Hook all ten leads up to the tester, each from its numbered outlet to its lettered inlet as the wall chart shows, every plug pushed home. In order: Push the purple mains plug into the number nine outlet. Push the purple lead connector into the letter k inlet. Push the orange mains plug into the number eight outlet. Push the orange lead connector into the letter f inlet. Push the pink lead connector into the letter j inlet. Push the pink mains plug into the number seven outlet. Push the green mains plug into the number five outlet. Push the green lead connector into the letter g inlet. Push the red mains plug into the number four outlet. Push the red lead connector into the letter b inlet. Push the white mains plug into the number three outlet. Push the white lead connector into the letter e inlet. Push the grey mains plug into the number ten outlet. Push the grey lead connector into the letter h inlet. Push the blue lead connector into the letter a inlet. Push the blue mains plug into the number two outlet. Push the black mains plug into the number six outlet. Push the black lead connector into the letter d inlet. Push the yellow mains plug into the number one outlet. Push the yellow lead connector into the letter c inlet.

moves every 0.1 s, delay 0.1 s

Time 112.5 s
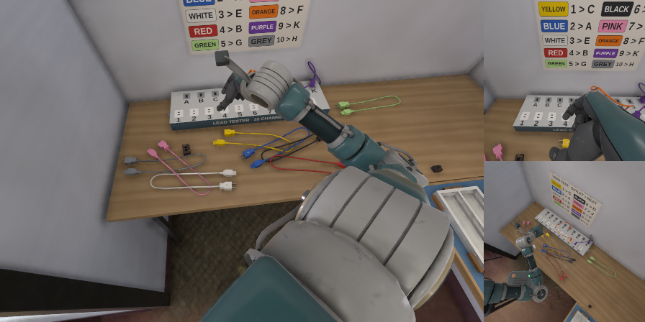C558 R482611374442581511517498599032t515514624i515579626m506544574r490540566l478539560e577603309 E455557

R449539486501516504500
R449540486501516503500
R449540486501516504500
R450541486501515504500e443526477
R451542486502515503500e445520478
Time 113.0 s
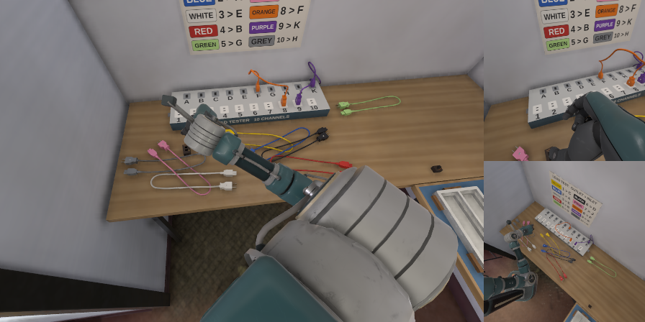C558 R456632367442576529544500590032t515514624i515579626m506544574r490540566l478539560e548624302 E455557

R452542487502516503500e444515478
R451542486502515504500e446507486
R450542485502515504500e451497502
R455540487502514503500e452493506
R472525493501509502500
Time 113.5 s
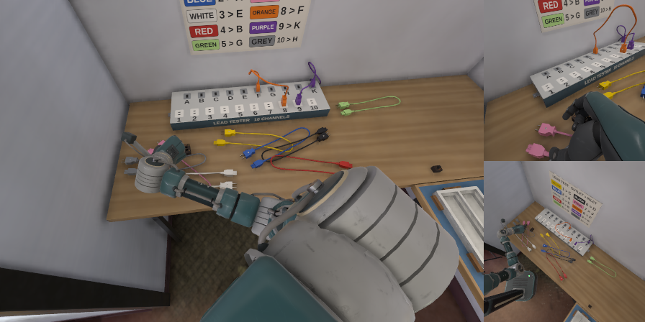C558 R431654361448571547566500575032t515514624i515579626m506544574r490540566l478539560e520630294 E455557

R490509496
hold
hold
hold
hold
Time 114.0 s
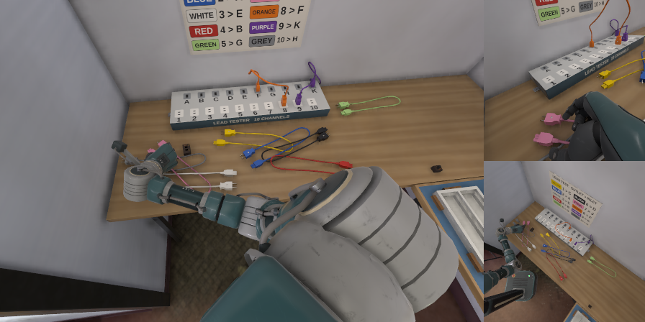C558 R426658359449570550570500571032t515514624i515579626m506544574r490540566l478539560e512629294 E455557

R500500499
R500501500
hold
hold
hold
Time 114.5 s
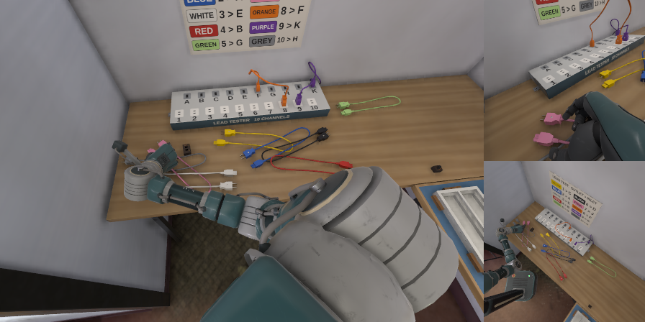C558 R426659360449571549570500571032t515514624i515579626m506544574r490540566l478539560e512629294 E455557

R494507505499498499500t500505500i500495500
R489515511499495498500
R486519514499494497500t500505500i500494500
R487519513498495498500t500504500i500494500
R489516510499497499500t500504500i499494500
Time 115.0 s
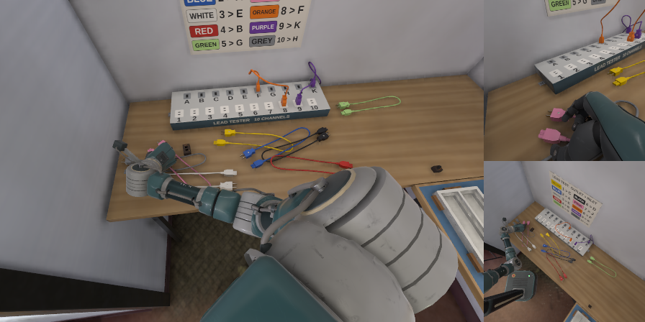C558 R422665364449573545565499576025t515519624i516574626m506544574r490540566l478539560e509627296 E455557

R492512506t500504500i499494500
R495507502500499500500t500504500i500493500
Rt500505500i500493500
Rt500505500i501493500
Rt499505500i500492499
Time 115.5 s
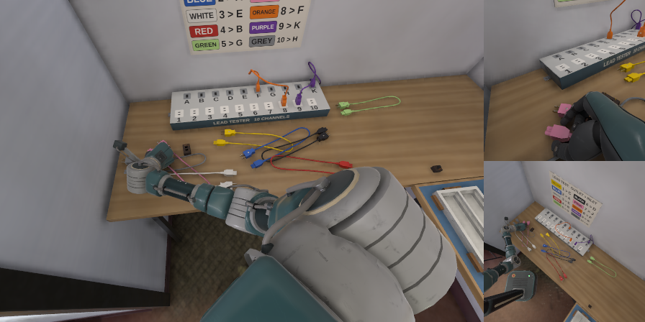C558 R419669367448573544564500577015t515525625i515566626m506544574r490540566l478539560e504625298 E455557

Rt499505500i500491499
Rt499505500i500493500
Rt500506498i501493498
Rt501517494i503484493m500500497r500500498l501500498
Rt502527490i505475488r500500497
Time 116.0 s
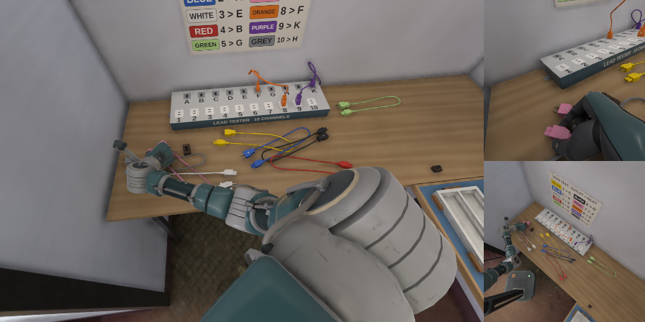C558 R419669367448573543564500577009t516528625i516560626m506544574r490540566l478539560e504625298 E455557

Rt502529489i505474487l501501497
R501498498t503531488i506472486m501500497r500500497
R503485497499499499500t503532487i506470485r500500497l501500498
R506468495499496498500t502529489i505473487m500500497l500500498e514500509
R514456489497490495500t501521493i503480492m500500497r500500497l500500498e528499517
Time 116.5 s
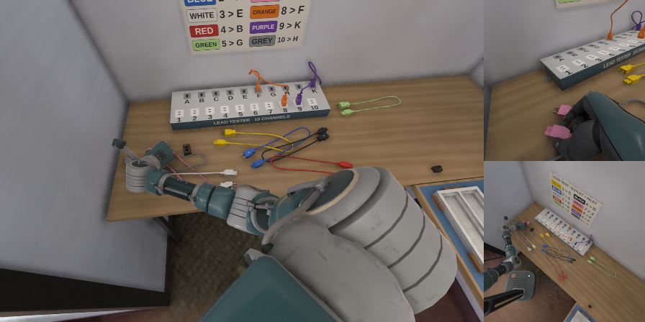C558 R419665367448574542563500578007t516529624i516559625m507544570r490540561l479540556e506626298 E455557

R522454482495485492500t501516495i503484494m500500497l500500498e538498519
R528452478494480490500t502520493i504481492m500500497r500501497l500501498e541496519
R530450475495477488500t502523492i504478490m500500497l500501498e541493520
R533450474496476488500t503526490i504474488m500500497r500501498l500501498e539489522
R534452474496475488500t503529489i501471486m500500497r500501498l500501498e538485524
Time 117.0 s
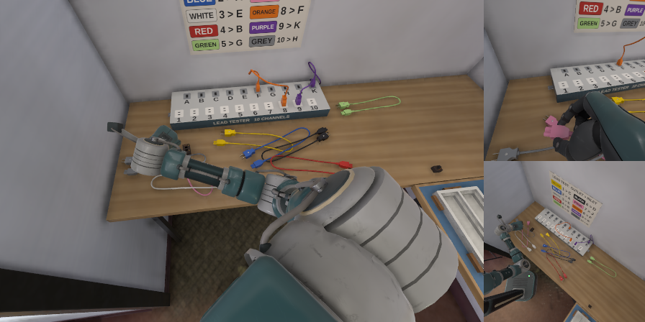C558 R432642357451585520536499593007t514530624i522558626m506544565r490541558l478541553e523624307 E455557

R537455475497475490500t507532487i500469483m500501498e543481523
R541458477498475494500r499501499e550478520
R547463481499475499500i505469484r499502499
R550468485499475503500i505470484
R548473489499477506500
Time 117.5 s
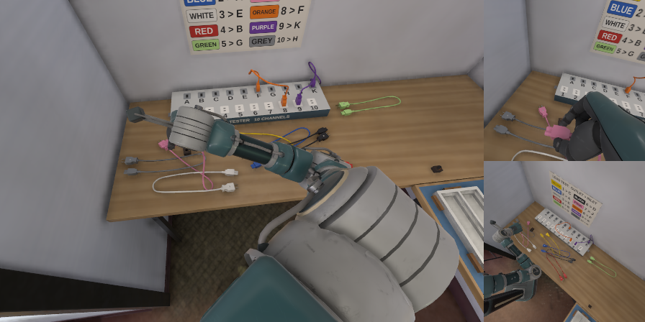C558 R453621346457590497493500600008t515529624i516558625m507545563r490543556l478542551e548615317 E455557

R542478491498480507500
R538481492498482508500t505530488i505473487e566460480
R537481492497483508500t504522493i503480492m500500499e554474467
R539481491497483507500t504517495i502485494e537495456
R543481492498483506500t503522493i503480492e527504453
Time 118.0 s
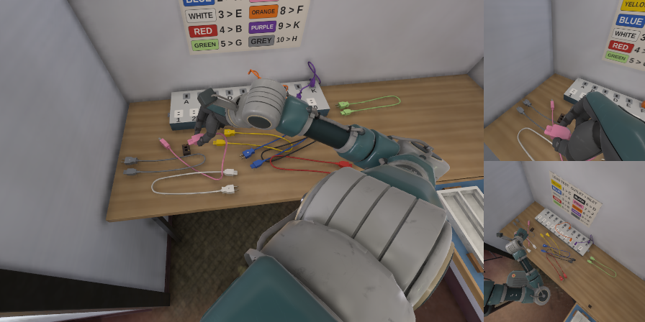C558 R474610341450583476459502591008t517529624i516559625m507545562r490543556l478542551e583596311 E455557

R550479493498482505500t503525491i505477490e522503456
R555474494499483502500t502528489i505474487m500500501
R556471498502486498500t502531487i506471485
R554471502506490493500t503532486i507470484
R553470507509494488500i506470484
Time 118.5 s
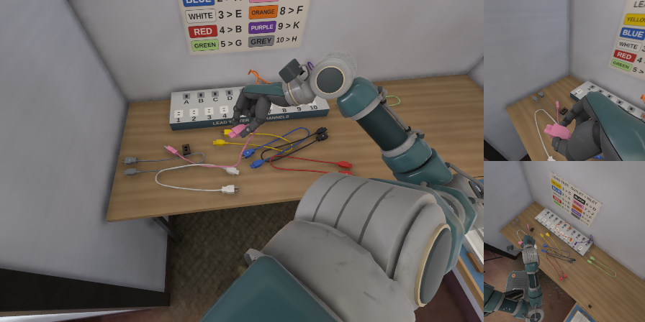C558 R501597340455581463436500577008t517529624i516559625m507545563r490543556l478542551e594596292 E455557

R553469510511497485500
R553469512513498483500
R553469512514499483500e510481504
R553468513514500482500e510479505
R553468513514501482500e507482506
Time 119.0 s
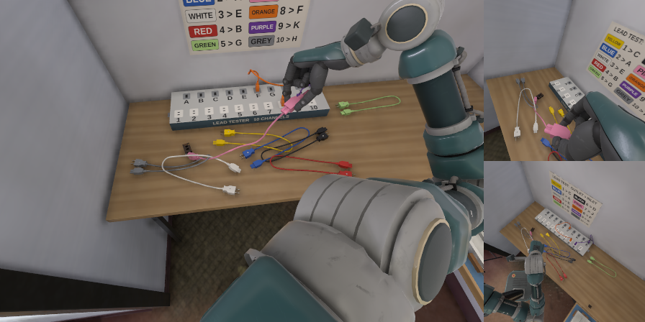C558 R529582346479596482433500574007t518530624i516559625m507545563r490543556l478542551e598589291 E455557

R553469513514501482500t502531487i506469484e504486506
R545474511512500485500e503490505
R525485506507500491500
R508495502
hold
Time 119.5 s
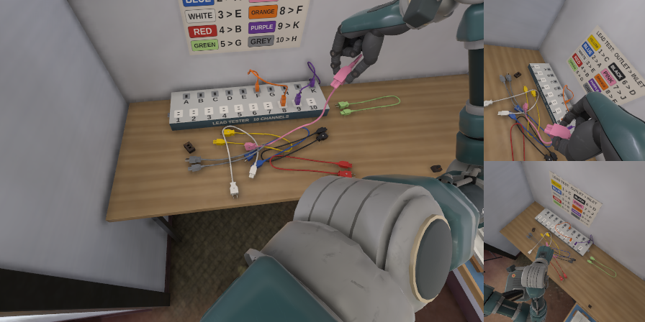C558 R550570353501600501432500574007t517530624i516559625m507545563r490543556l478542551e600583294 E455557

hold
hold
hold
hold
hold
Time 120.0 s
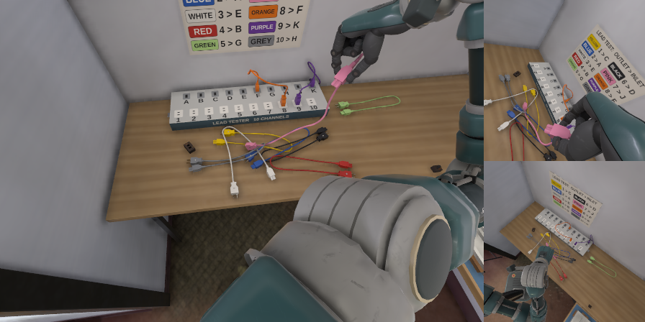C558 R551570353501600500433501574007t517530624i516559625m507545563r490543556l478542551e600583294 E455557

hold
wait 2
Rt501531487
hold
R488492497502496498500
R469479493505488495500
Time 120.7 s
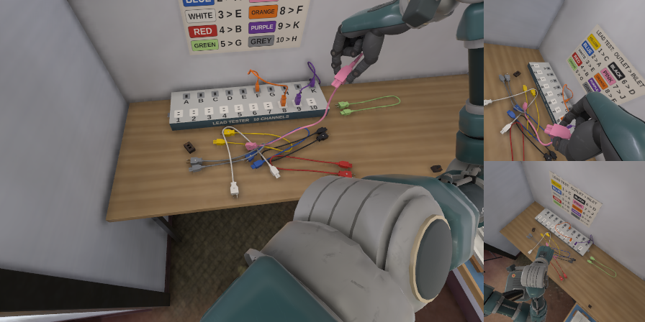C558 R551570353501600500433501574007t517530624i516559625m507545563r490543556l478542551e600583294 E455557

R454468491508483493500
R449463490509481493500
R452460491509484493500
R459456492509488494500
R465451495509492495500
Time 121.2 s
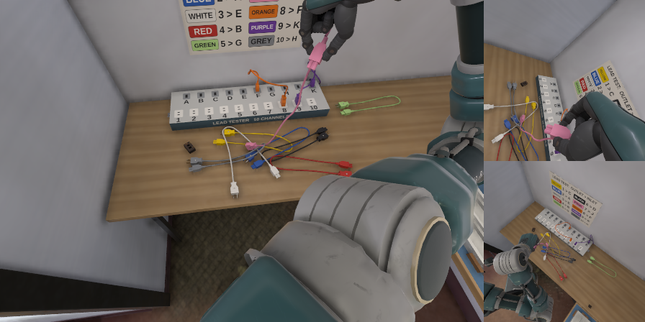C558 R531555349510598515416500554007t516530624i516559625m507545563r490543556l478542551e596568312 E455557

R471446497509495495500
R474443498509498495500
R475442498509500495500
R480454498507500497500
R490476498
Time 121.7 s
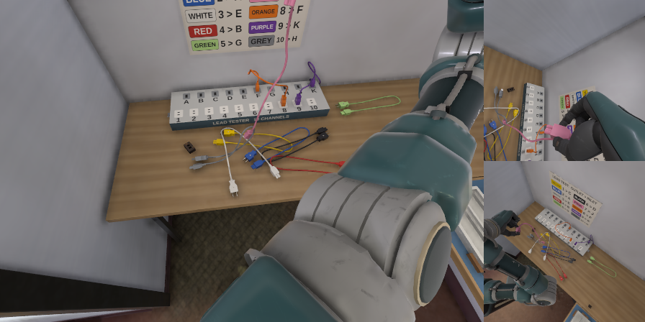C558 R516527349517593531412501547007t516530624i516559625m507545563r490543556l478542551e582541330 E455557

hold
hold
hold
hold
hold
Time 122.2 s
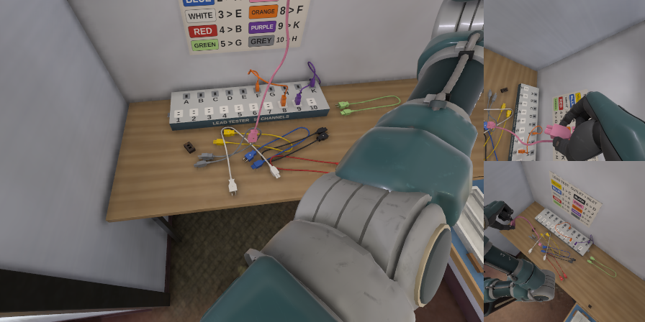C558 R514521349518592534412500547007t516530624i516559625m507545563r490543556l478542551e578536331 E455557

R498499496
hold
hold
hold
hold
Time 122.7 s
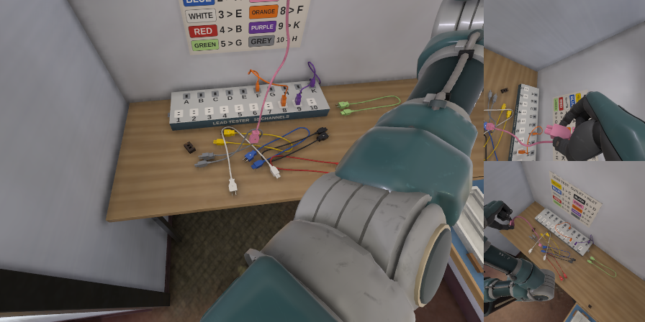C558 R513521348518592534412500547007t516530624i516559625m507545563r490543556l478542551e578536332 E455557

hold
hold
hold
hold
hold
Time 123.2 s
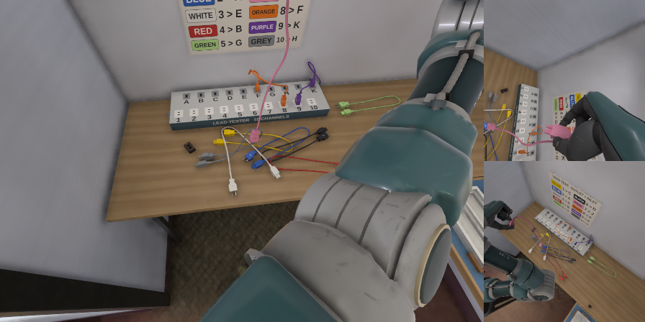C558 R513521348518592534412500547007t516530624i516559625m507545563r490543556l478542551e578536332 E455557

hold
hold
hold
R508518509502497499500
R516537521503494498500
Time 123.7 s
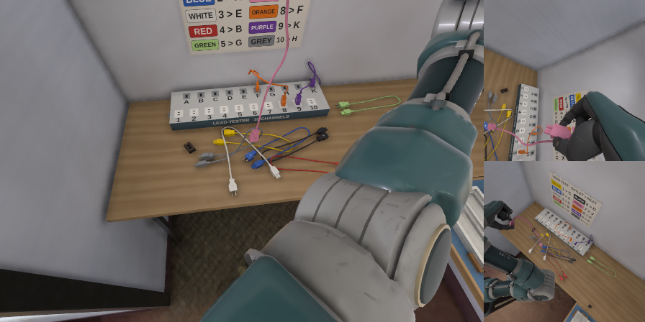C558 R513521348518592534412500547007t516530624i516559625m507545563r490543556l478542551e578536332 E455557

R522549528504492498500
R523550527505492498500e530549470
R521552525505493498500e529545464
R521552522505495498500e526541461
R521553520506498498500e520541461
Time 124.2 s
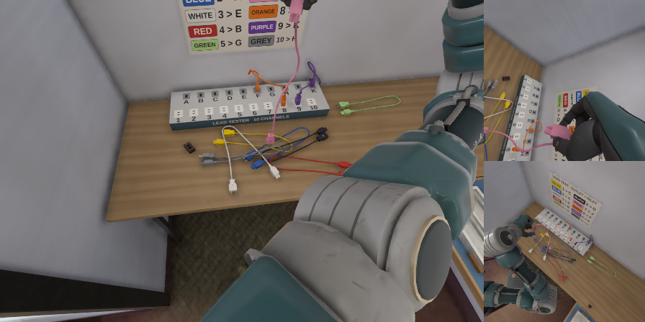C558 R523545362517589542407501536007t516530624i516559625m507545563r490543556l478542551e592558320 E455557

R522555517507502498500e514544461
R521556514508505497500
R521557511509507497500
R522557510509509496500e504539456
R521554509508509496500e499538460
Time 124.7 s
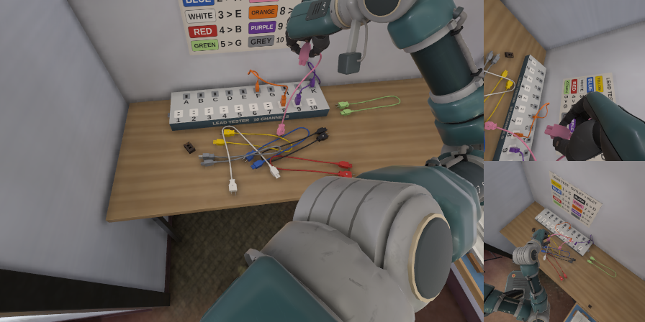C558 R534574372523583552408500540007t516530624i516559625m507545563r490543556l478542551e600578300 E455557

R512534505505505498500
hold
R499500499
Rt501524491i504475488m500500499
Rt501516495i503482493l500501499
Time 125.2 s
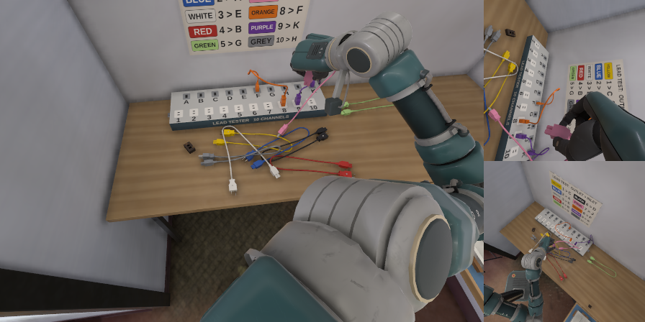C558 R541588375529578556412500547007t516530624i516559625m507545563r490543556l478542551e599588289 E455557

Rt500513496i502485494
Rt501514496
Rl501499500
hold
hold
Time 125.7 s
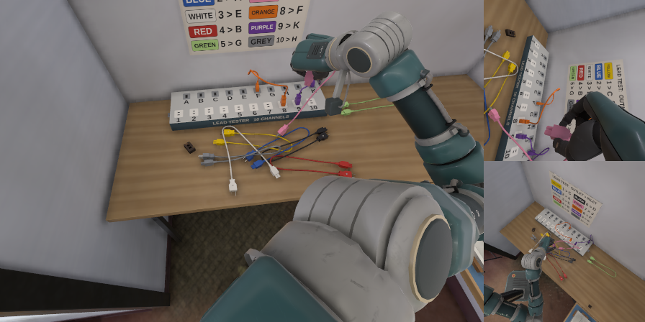C558 R541588375529578556412500547009t515528624i516559625m507545562r490544555l478542550e599588289 E455557

hold
hold
hold
hold
R500497499
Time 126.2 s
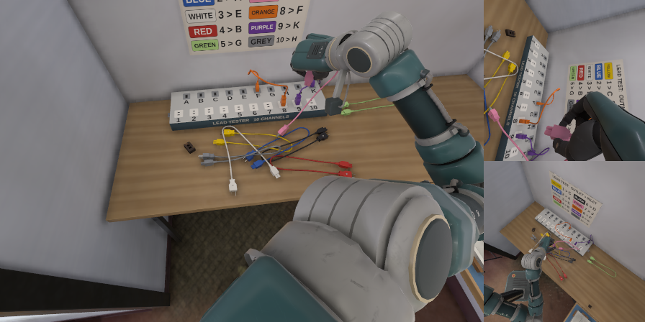C558 R541588375529578556412500547009t515528624i516559625m507545562r490544555l478542550e599588289 E455557

R506481493501498499500
R513463486502496499500t503516496i502486495m500500501
R517453482503495499500
R518452481503495498500t503519494i503483493l500500501
R518452481502495498500t502522493i503479492
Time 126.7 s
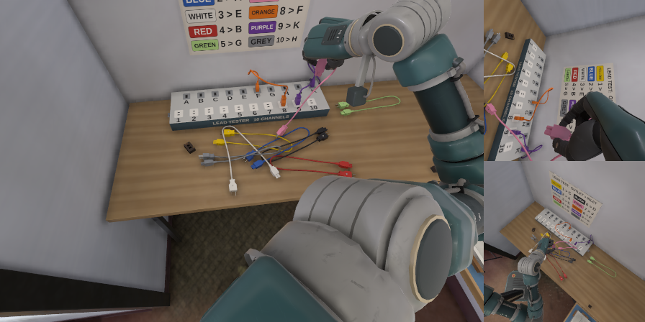C558 R545576371527576559410499543009t516528624i516559625m507545562r490544555l478542550e600588289 E455557

R518452482502495498500t503525491i504476490
R519452482502495499500t503528489i505473487
R519452482502495499500t503531487i506471485e501483517
R518451481502495499500t503532487i506469484
R517454482502495498500
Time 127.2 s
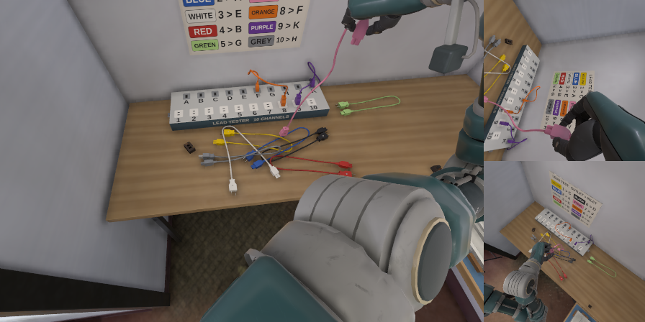C558 R555551362523573564406499534008t516529624i516559625m507545563r489544556l478542551e599582297 E455557

R510470489502497499500
R503488496
hold
hold
hold
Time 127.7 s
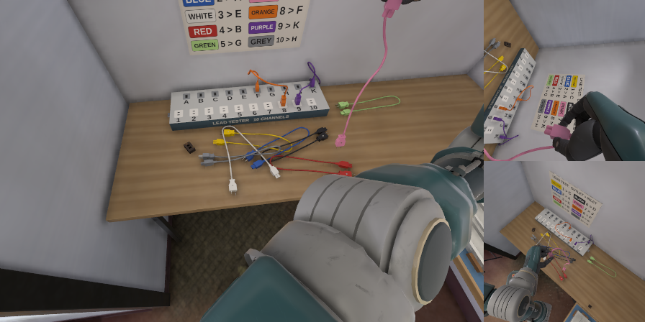C558 R560539357520571567404500529008t516529624i516559625m507545563r489544556l478542551e599576303 E455557

hold
R499499501
hold
hold
hold
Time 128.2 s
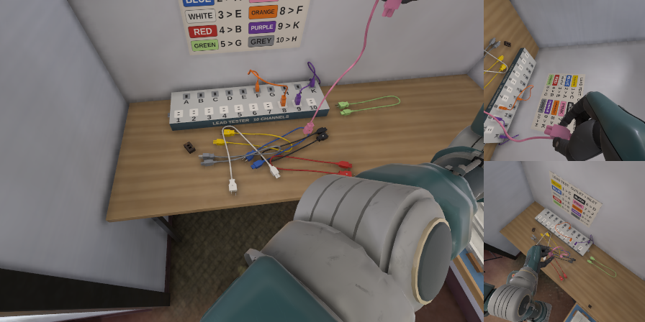C558 R560539358520571567404500529008t516529624i516559625m507545563r489544556l478542551e599576303 E455557

hold
B501498500
B504492500
B508482500
B513472500
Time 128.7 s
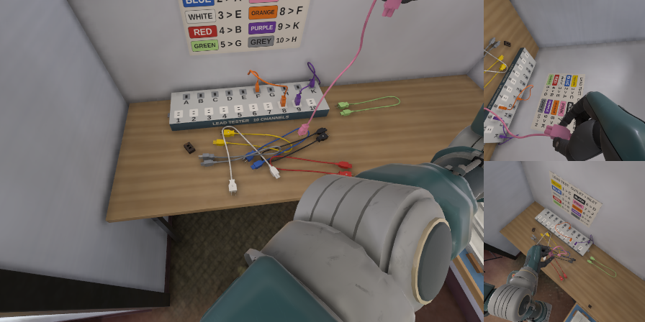C558 R560538358520571567404500529008t516529624i516559625m507545563r489544556l478542551e599576304 E455557

B516464500
Rt504527490i504474488 B518460500
Rt503519494i503482493m500500499l500501499 B518460500
Rt502515496i501486495 B517464500
Rl501500500 B514471501
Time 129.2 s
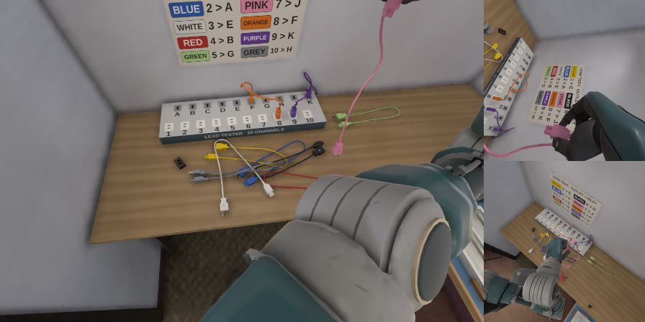C558 R560539358520571567404500529008t516529624i517559625m507545563r489544556l478542551e598576303 E455557

B509481501
B504492500
hold
hold
hold
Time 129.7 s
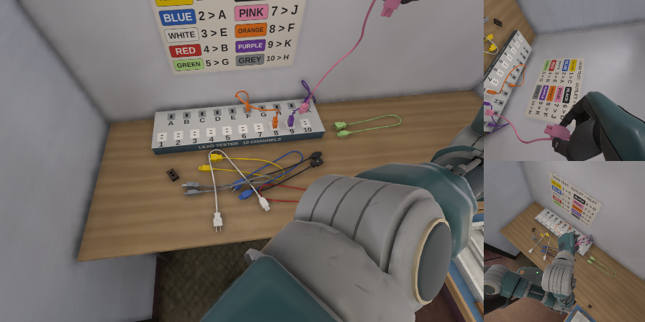C558 R559538357520571567404500529009t517529624i516559625m507545562r489544556l478542551e598575303 E455557

hold
hold
hold
hold
hold
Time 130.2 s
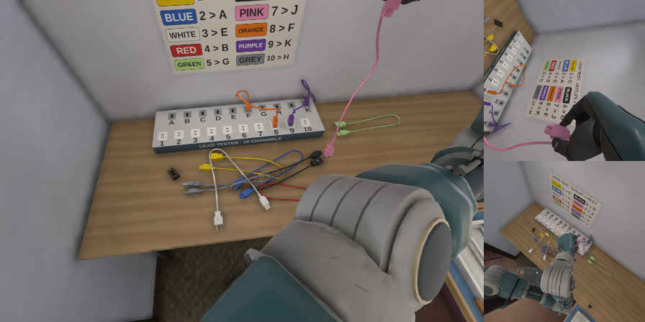C558 R560539358520571567404500529009t517529624i516559625m507545562r489544556l478542551e599576303 E455557

hold
R521513498500509500500
R543527498500517500500
R552535498500521500500
R545535501500521500500t501519494i503482493m500500501
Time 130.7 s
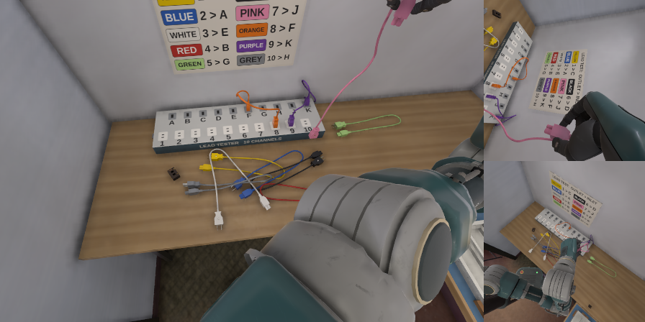C558 R569544358528571564408500540009t517529624i516559625m507545562r489544556l478542551e600581297 E455557

R528538510500520500500t502522492i504479491
R510541518500519500500t502525491i505476490
R493544526500518499500t502528489i505473487
R483545531501517499500t503531487i506470485
R475546535501516500500t503532487i507469484
